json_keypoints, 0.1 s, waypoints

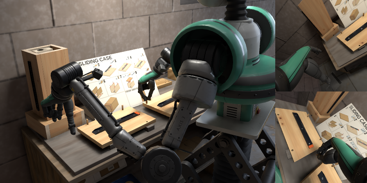R 401 -80 950, -3 0 -100, 93 37 -3, 0, tips 15 40 124, 24 54 125, 6 52 125, -10 41 61, -22 40 55. L 397 401 1041, 0 0 -100, -97 26 0, 96, tips 15 12 123, 24 -105 124, 7 -106 126, -10 -40 66, -21 -39 59. Base. Camera -230 867 1454, 54 -75 -38, -82 -58 -3
{"right": {"points": [405.6, -80.2, 1070.0, 392.2, -84.2, 950.4, 410.7, -76.8, 949.8], "thumb": [15.0, 40.1, 124.4], "index": [24.2, 54.0, 125.4], "middle": [6.1, 52.5, 124.9], "ring": [-9.6, 40.7, 61.4], "little": [-21.5, 40.0, 55.4]}, "left": {"points": [396.6, 400.8, 1160.8, 340.8, 415.8, 1040.7, 452.8, 385.5, 1040.9], "thumb": [14.5, 11.9, 123.1], "index": [23.8, -105.4, 124.4], "middle": [6.6, -106.0, 125.6], "ring": [-9.9, -40.0, 66.0], "little": [-21.5, -38.7, 59.5]}, "base": [0.0, 0.0, 0.000]}

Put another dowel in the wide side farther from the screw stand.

{"right": {"points": [403.9, -0.6, 1070.3, 389.4, -4.5, 950.8, 407.8, 3.3, 950.0], "thumb": [15.0, 43.6, 123.5], "index": [23.5, 51.6, 124.6], "middle": [6.0, 50.8, 124.3], "ring": [-9.6, 40.8, 61.3], "little": [-21.2, 40.2, 55.9]}, "left": {"points": [396.8, 400.6, 1161.3, 341.2, 415.4, 1041.1, 453.1, 385.1, 1041.4], "thumb": [14.6, 11.9, 123.1], "index": [23.1, -106.2, 124.6], "middle": [6.7, -106.2, 125.5], "little": [-21.2, -38.6, 59.4]}, "base": [-0.1, -0.4, 0.000]}
